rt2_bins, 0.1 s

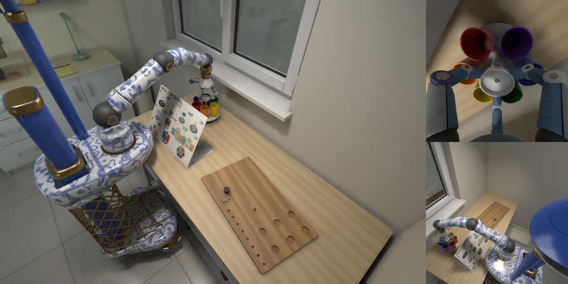R 655 100 876, -6 0 -100, 96 28 -6, 49, tips 0 -33 136, 28 16 134, -28 16 134. Base. Camera -62 -865 1675, 45 55 -70, 78 -63 0

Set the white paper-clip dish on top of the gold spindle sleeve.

0 128 128 128 128 128 128 194 128 128 128 128 128 128 128 128 128 128 128 128
